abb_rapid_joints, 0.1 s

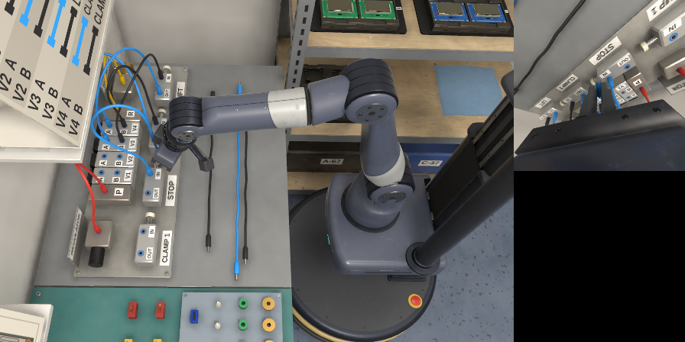R joints -3 26 70 -10 66 29, 594 -6 118, 31 -14 -94, 40 92 -1, 12. Torso joints 301. Base. Camera 426 545 1073, -4 -48 -88, -100 1 4
MoveAbsJ [-3.0,26.4,70.1,-10.0,66.0,29.3], vmax, fine, tool0;
g_MoveTo 11.9;
Set_torso [301.4];
Set_base [0.0,0.0,0.0];

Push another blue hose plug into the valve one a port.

MoveAbsJ [-8.5,30.3,67.4,-21.0,60.6,46.4], vmax, fine, tool0;
g_MoveTo 0.2;
Set_base [-0.1,0.0,0.0];
